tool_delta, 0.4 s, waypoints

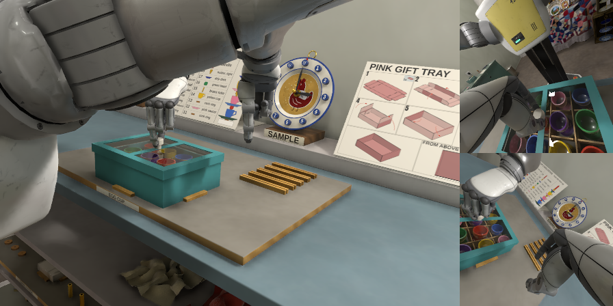R 49 170 713, 1 100 0, 14 0 99, 29, tips 13 19 134, 16 82 136, 7 47 80, -11 44 71. L -147 227 818, -1 100 -1, 15 1 99, 9, tips 16 -32 134, 17 -67 135, 7 -48 68, -11 -47 60. Camera 349, 2 29 96, 100 -7 0

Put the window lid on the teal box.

R500500500500500500499t500499500i500500500m500500500r500500499 L500500518500500500491t502485495i503514495m500500500r500500500
